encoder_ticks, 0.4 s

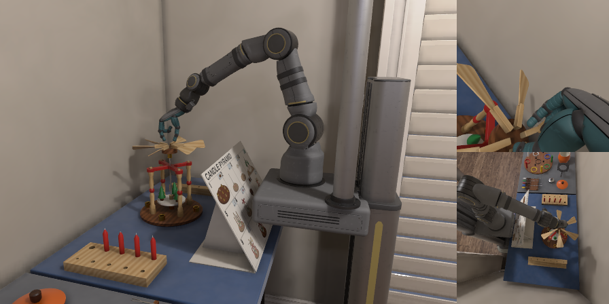R joints 14 11 4 109 23 27 -36, 527 -35 287, 0 0 -100, 99 15 0, 15, tips 13 20 105, 13 59 105, 5 37 62. Torso joints 588. Base. Camera -5 1032 537, 27 -93 -25, -96 -28 0
2204,2174,2094,3283,2314,2355,1635,15,13,20,105,13,59,105,5,37,62,588,0,0,2048

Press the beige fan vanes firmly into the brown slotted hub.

1934,2160,1895,3305,1852,2337,2385,15,13,20,105,13,59,105,5,37,62,588,0,0,2048
